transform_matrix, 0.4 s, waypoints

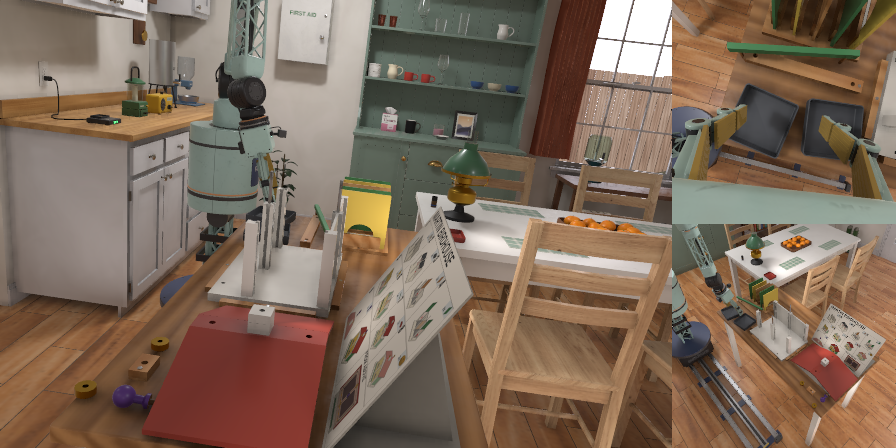R 327 -598 73, 31 4 -95, 13 -99 0, 139. Base. Camera 600 -2179 496, -5 96 -28, 99 8 11
matrix: 0.942 0.127 0.310 0.327 0.122 -0.992 0.035 -0.598 0.312 0.005 -0.950 0.073; gripper: 0.139
base: 0.000 0.000 0.000

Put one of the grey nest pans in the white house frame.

matrix: 0.942 0.128 0.309 0.327 0.122 -0.992 0.039 -0.598 0.311 0.001 -0.950 0.073
base: -0.001 -0.093 0.003
